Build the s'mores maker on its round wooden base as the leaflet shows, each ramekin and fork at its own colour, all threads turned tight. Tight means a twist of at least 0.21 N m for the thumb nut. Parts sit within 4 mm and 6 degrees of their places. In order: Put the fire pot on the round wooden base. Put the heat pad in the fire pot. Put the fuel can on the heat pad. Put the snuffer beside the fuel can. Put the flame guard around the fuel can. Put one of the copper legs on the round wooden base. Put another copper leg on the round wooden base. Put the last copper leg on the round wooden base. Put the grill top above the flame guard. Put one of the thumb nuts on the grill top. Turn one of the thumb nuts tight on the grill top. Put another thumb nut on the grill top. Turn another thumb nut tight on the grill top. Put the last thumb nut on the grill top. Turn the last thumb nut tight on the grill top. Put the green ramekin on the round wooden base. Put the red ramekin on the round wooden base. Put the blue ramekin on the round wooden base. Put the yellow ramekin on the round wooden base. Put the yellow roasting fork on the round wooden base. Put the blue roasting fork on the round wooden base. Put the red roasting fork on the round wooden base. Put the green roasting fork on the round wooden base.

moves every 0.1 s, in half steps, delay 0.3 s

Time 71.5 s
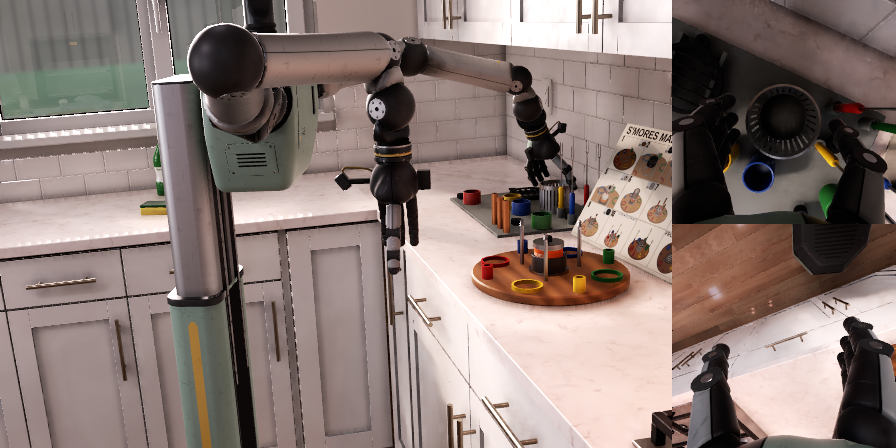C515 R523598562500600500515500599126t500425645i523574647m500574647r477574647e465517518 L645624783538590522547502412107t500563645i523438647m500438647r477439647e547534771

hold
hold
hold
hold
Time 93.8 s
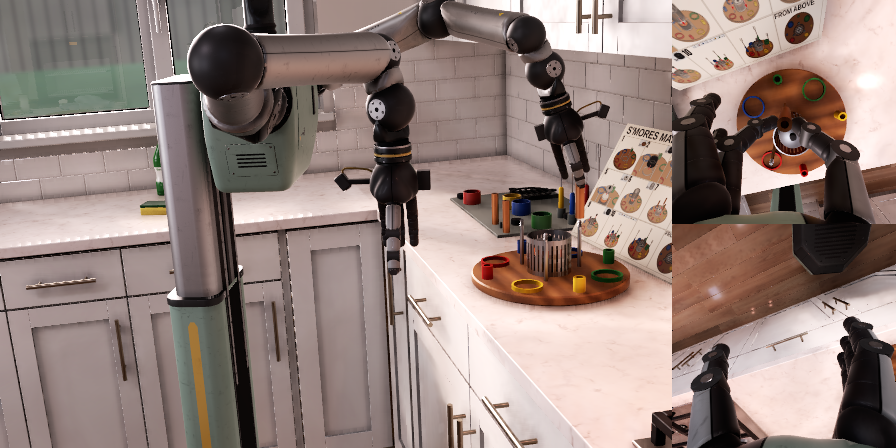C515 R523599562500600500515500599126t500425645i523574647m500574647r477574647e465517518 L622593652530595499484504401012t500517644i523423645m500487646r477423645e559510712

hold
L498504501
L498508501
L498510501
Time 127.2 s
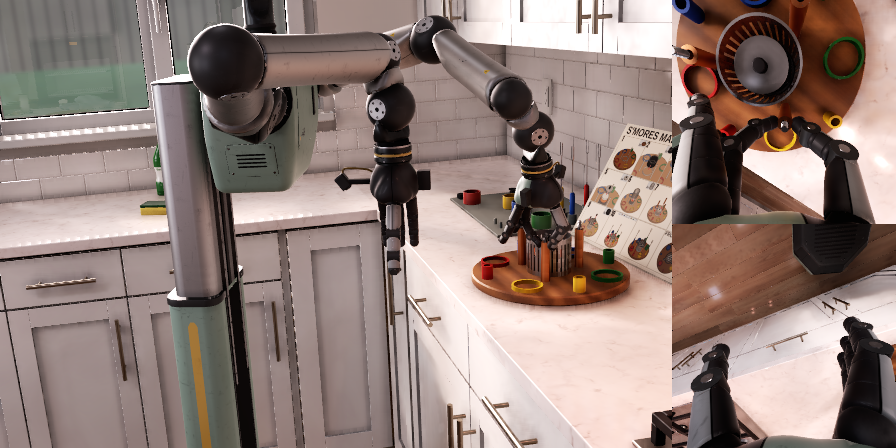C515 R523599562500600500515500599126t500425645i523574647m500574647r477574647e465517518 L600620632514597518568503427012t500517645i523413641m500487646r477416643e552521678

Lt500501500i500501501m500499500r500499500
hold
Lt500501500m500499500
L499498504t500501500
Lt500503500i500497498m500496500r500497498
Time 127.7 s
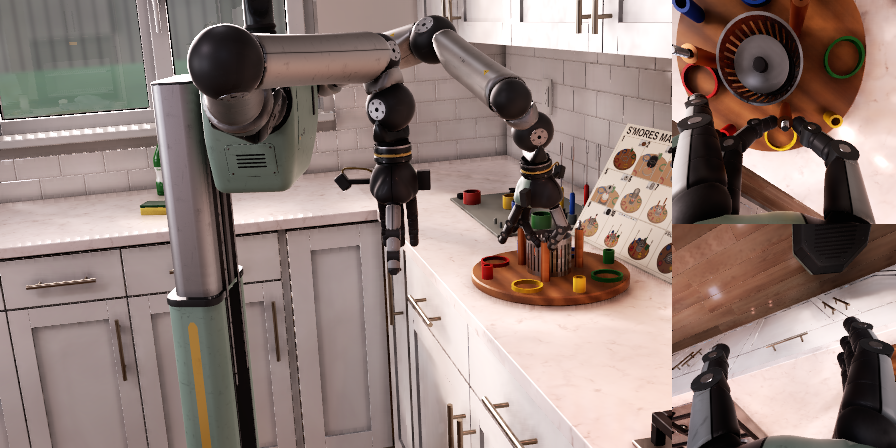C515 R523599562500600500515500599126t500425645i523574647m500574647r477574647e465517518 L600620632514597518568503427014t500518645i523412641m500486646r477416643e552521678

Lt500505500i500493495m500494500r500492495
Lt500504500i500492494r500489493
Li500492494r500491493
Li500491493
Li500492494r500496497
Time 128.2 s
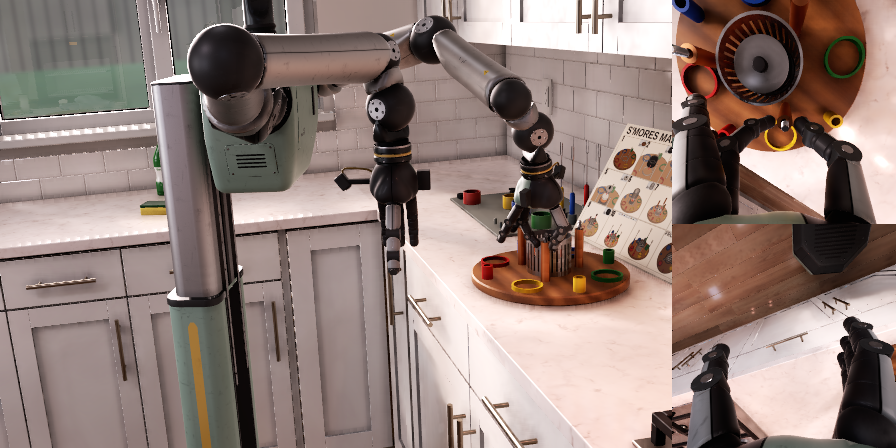C515 R523599562500600500515500599126t500425645i523574647m500574647r477574647e465517518 L600620632514597518568503427022t500522645i523409639m500481646r477411640e552521678

Lr500489491
hold
Li500498498r500493494
L499494504t500502500m500497501
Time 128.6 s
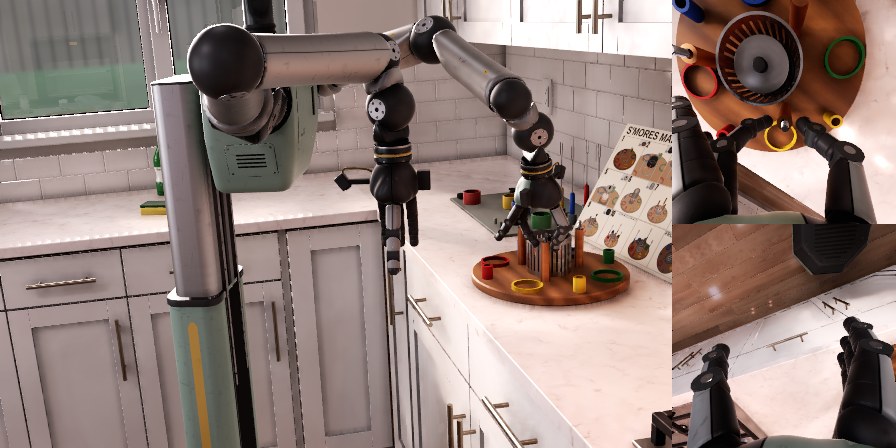C515 R523599562500600500515500599126t500425645i523574647m500574647r477574647e465517518 L600620632514597518568503427026t500523645i523399631m500479646r477407637e552521678

L508482510498490499500t500505500i500497497m500494501
L515468521498478501500t500508500m500491500
L503464544498468501500t500511500m500489500
L484466568498464501500t500512500m500488500
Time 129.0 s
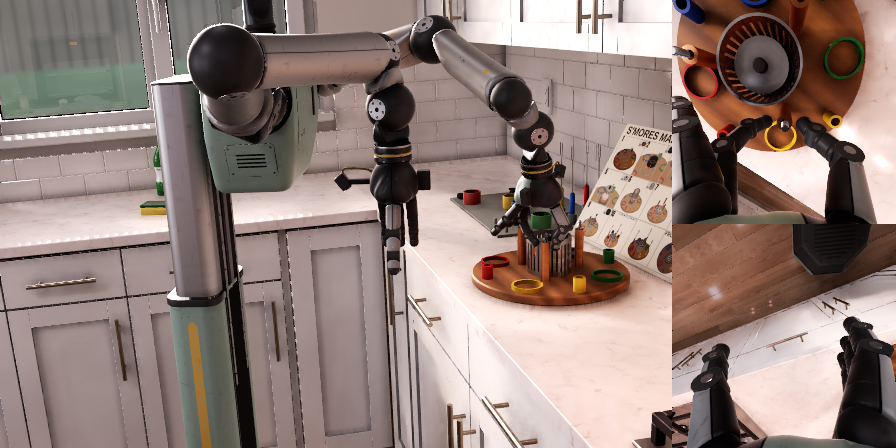C515 R523599562500600500515500599126t500425645i523574647m500574647r477574647e465517518 L600619632514597518569503428028t500524645i523400631m500478647r477398629e552521678

L473478586498462501500t500512500m500488500e524470583
L473488596498462501500t500513500m500488500e517466585
L482502601498466501500t500513500m500488500e515478585
L495514598499470502500t500513500m500488500
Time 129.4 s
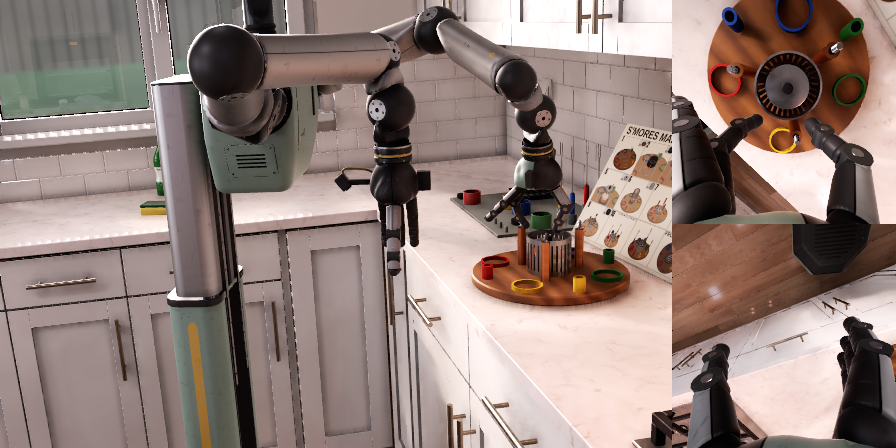C515 R523599561500600500515499599126t500425645i523574647m500574647r477574647e465517518 L600612643509598518585502447051t500535645i523400631m500466647r477398629e555517687

L509526583499476502500t500513500m500488500
L515530560499482502500t500513500m500489500
L512518534t500512499m500489499
L503504511500498500500t500512499m500489499
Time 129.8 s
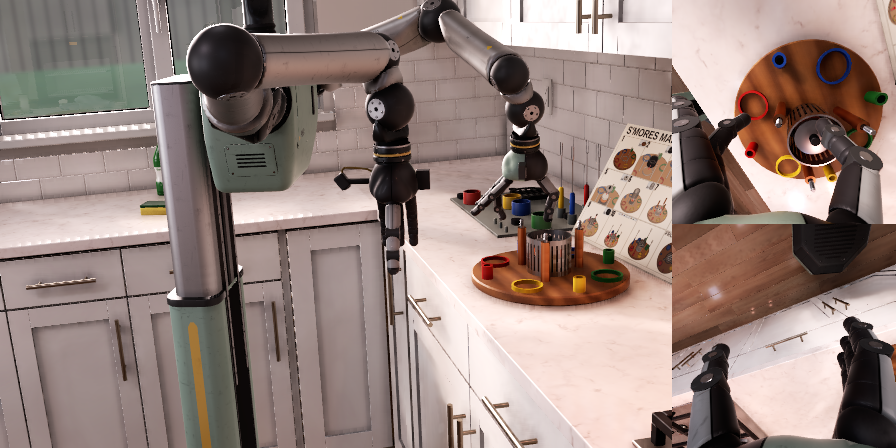C515 R523598562500600500515500599126t500425645i523574647m500574647r477574647e465517518 L597614664504598518595502469080t500549645i523400631m500451647r477398629e559512707

Lt500512500m500488500
L496498501t500513500m500488500
Lt500511500m500491500
Lm500495500
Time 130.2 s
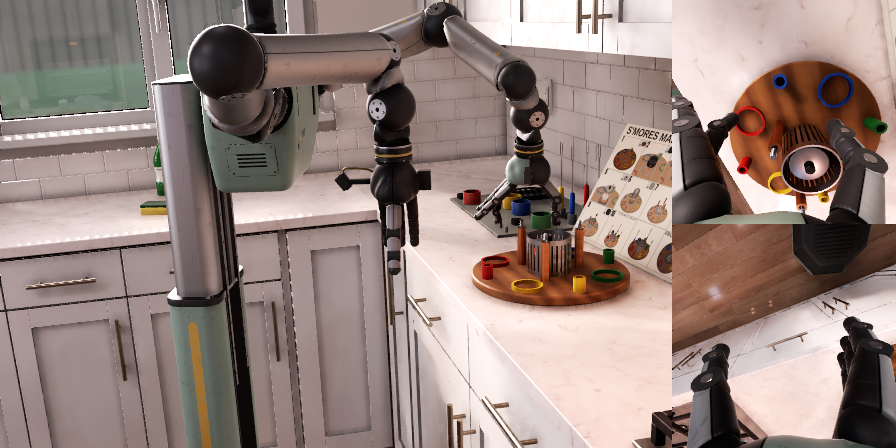C515 R523599562500600500515500599126t500425645i523574647m500574647r477574647e465517518 L600617670502598518597503475107t500563645i523400631m500438647r477398629e561514712

hold
hold
L498498499
hold
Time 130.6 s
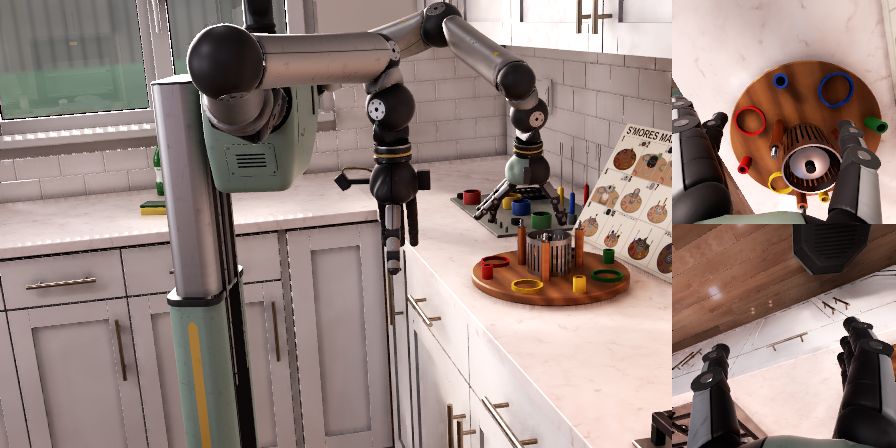C515 R523599562500600500515500599126t500425645i523574647m500574647r477574647e465517518 L600617670502598518597503475126t500575645i523400631m500426646r477398629e561514712

hold
hold
B501504498
B505515490
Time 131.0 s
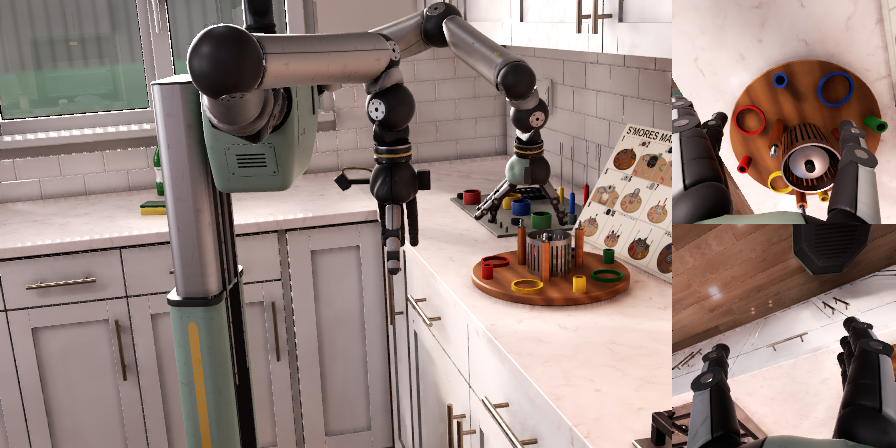C515 R523599562500600500515500599126t500425645i523574647m500574647r477574647e465517518 L600617669502598518597503475126t500576645i523400631m500426647r477398629e561514712

B509530479
B513542471
L503502515 B516549468
B517550467
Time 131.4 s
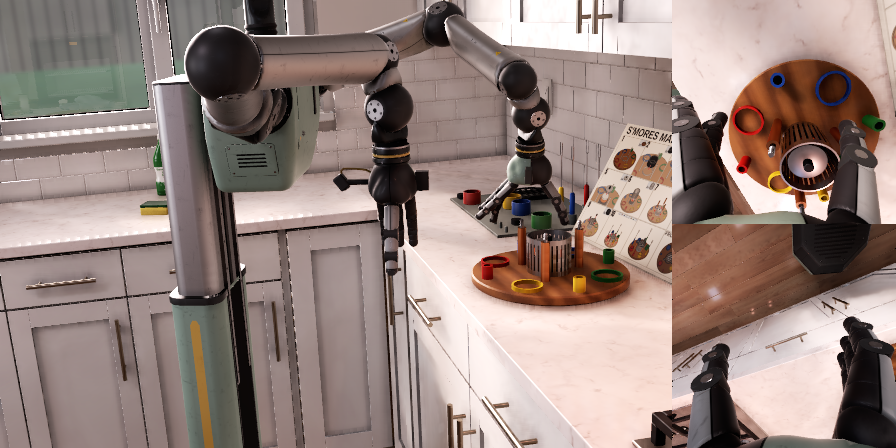C515 R522599563501600501518499598126t500425645i523574647m500574647r477574647e465517521 L601617669503598519596503473126t500576645i523400631m500426647r477398629e563514713

B515545470
B511534477
B506519486
hold
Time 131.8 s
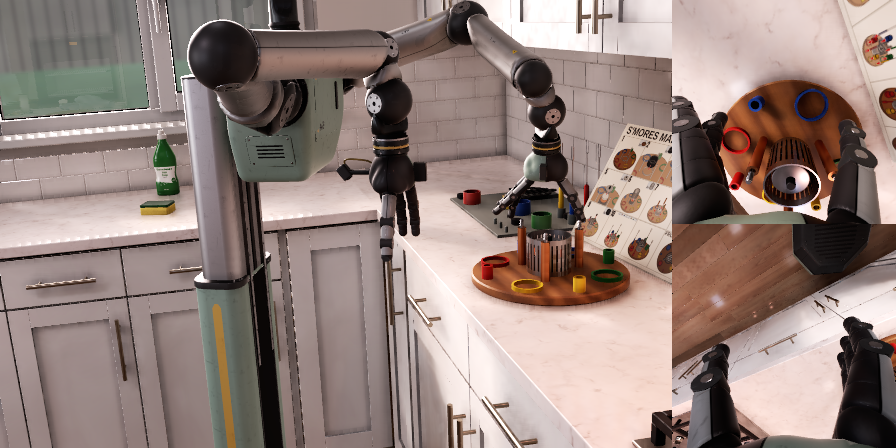C515 R523598579500600500527500596126t500425645i523574647m500574647r477574647e462516539 L613618677504598517593503464126t500576645i523400631m500426647r477398629e577515722

hold
hold
hold
hold
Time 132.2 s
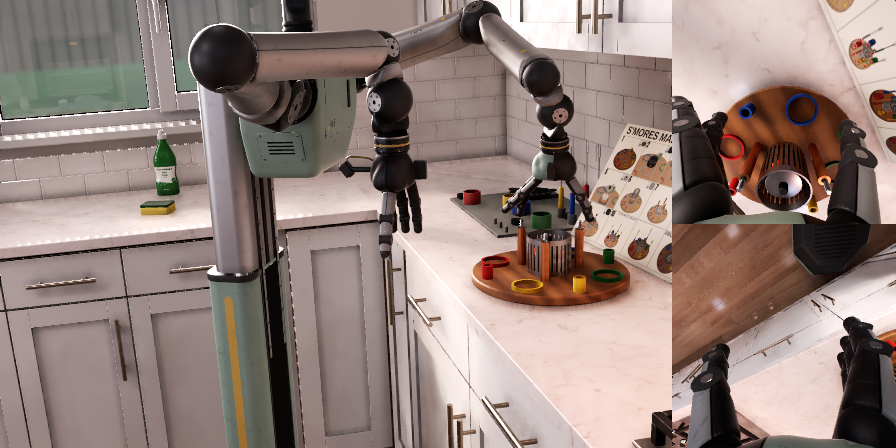C515 R523598582500600500530500595126t500425645i523574647m500574647r477574647e459518548 L616617677505598518592503461126t500576645i523400631m500426647r477398629e584514724

hold
hold
Li500497497
hold
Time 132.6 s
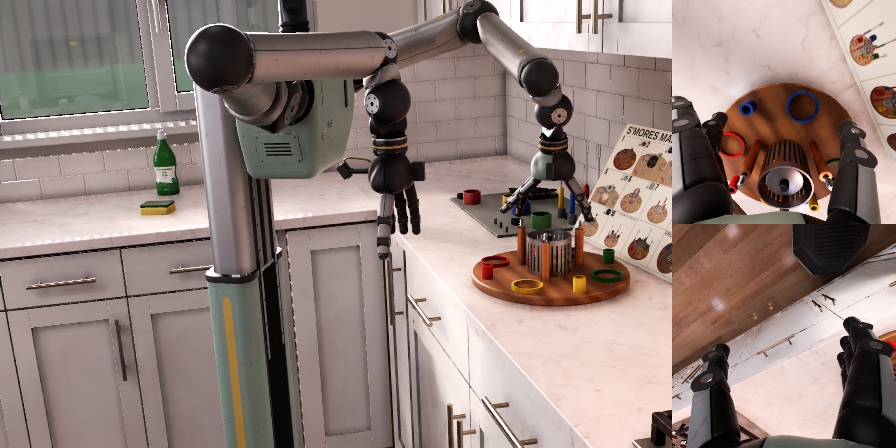C515 R523599582500600500530500595126t500425645i523574647m500574647r477574647e460517547 L616617676505598518592503461126t500576645i523399631m500426647r477398629e584515724

hold
L494504536498488500500
L491512573494474501500
L486516603490466503500
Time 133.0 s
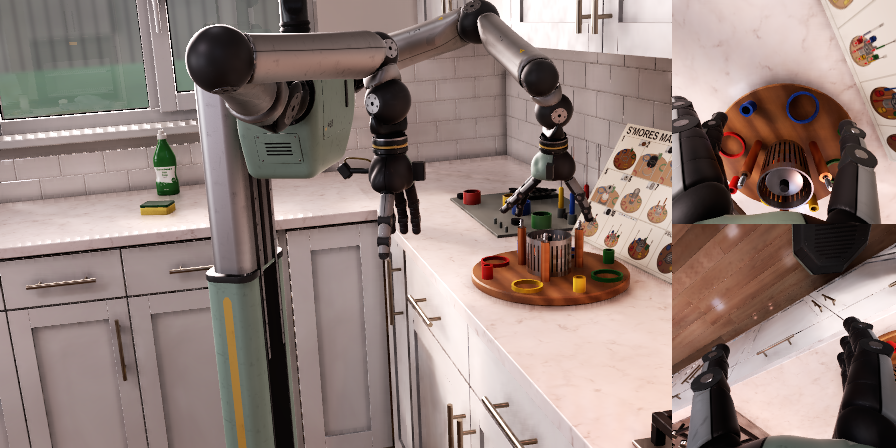C515 R523599581500600500530500595126t500425645i523574647m500574647r477574647e460517548 L616617676505598518592503461126t500576645i523399631m500426647r477398629e584514724

L482518621490460501500
L481520631490452501500
L481518625490448501500e482516635
L485516623490444499500e468518635
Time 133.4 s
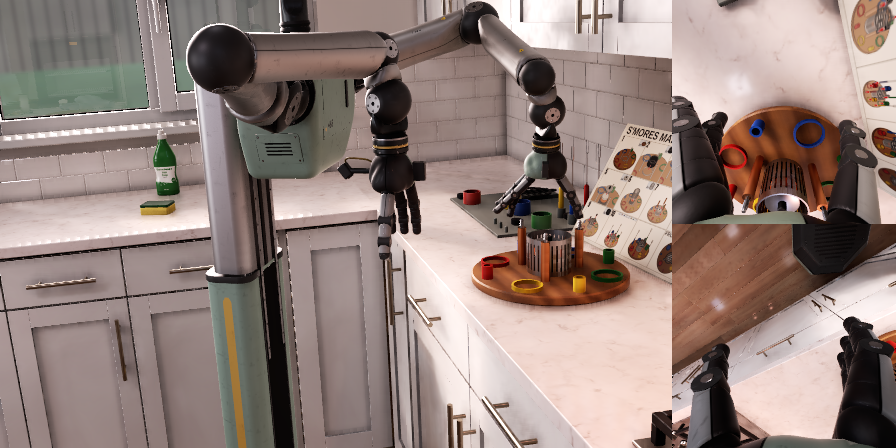C515 R523599582500600500530500595126t500425645i523574647m500574647r477574647e460517548 L614620693501599513598502480126t500576645i523400631m500426647r477398629e586516740

L489514626490442497500e456524636
L495510630490440497500e445526629
L503506633490440495500e436524616
L509504630492440495500
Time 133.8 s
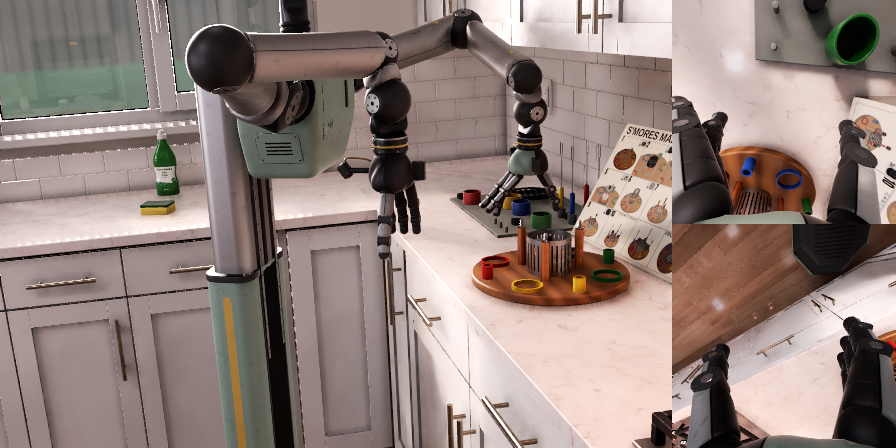C515 R523599582500600500530499595126t500425645i523574647m500574647r477574647e459517548 L610625720498600505598501520126t500576645i523400631m500426647r477398629e582519772

L512502624494440495500
L516502624496440496500
L520500623498440496500
L522500625500440496500
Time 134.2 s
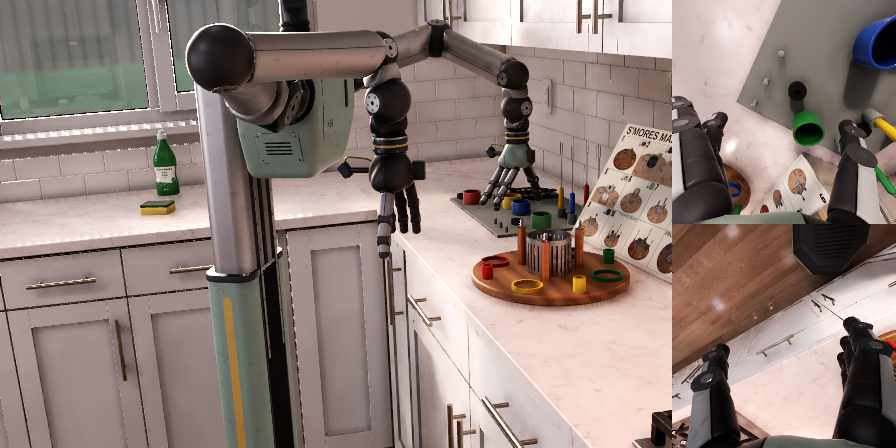C515 R523598582500600500530500595126t500425645i523574647m500574647r477574647e459517547 L612626749501600497578501562126t500576645i523400631m500426647r477398629e568525799

L524500625500440496500
L528500619502444498500
L534502622502444500500
L540508617502446500500
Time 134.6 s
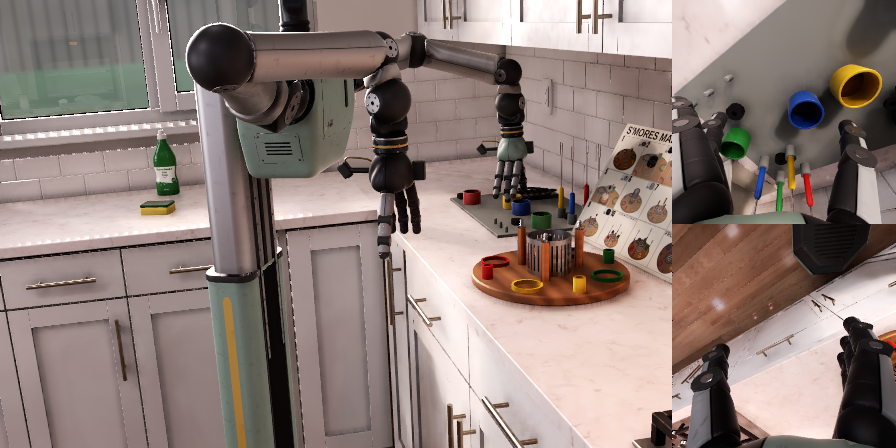C515 R523598582500600500530500595126t500425645i523574647m500574647r477574647e460517548 L617627776505600496542501591126t500576645i523400631m500426647r477398629e554532814

L545516611502452502500
L548516601502460502500
L549516593502464504500
L543510575500472504500
